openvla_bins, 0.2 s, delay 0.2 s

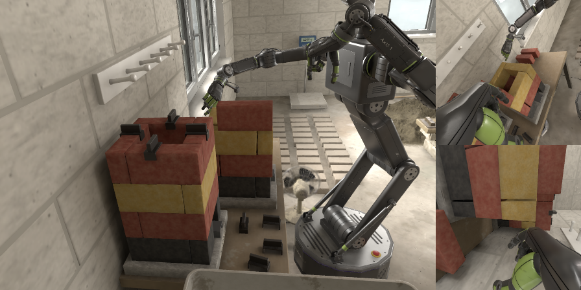R -60 -166 1547, -65 73 19, 19 40 -90, 44, tips 15 6 125, 15 87 126, 6 43 74, -10 40 66, -22 39 59. L 334 -217 1046, 6 90 44, 73 26 -63, 44, tips 15 -7 125, 15 -87 126, 6 -43 74, -10 -40 66, -21 -39 60. Base. Camera 813, -7 -89 -44

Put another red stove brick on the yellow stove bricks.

128 129 128 128 128 127 116 128 128 128 128 128 128 128 128 128 128 128 128 128 128 128 128 128 128 128 128 128 115 128 128 128 128 128 128 128 128 128 128 128 128 128 128 128 128 128 128
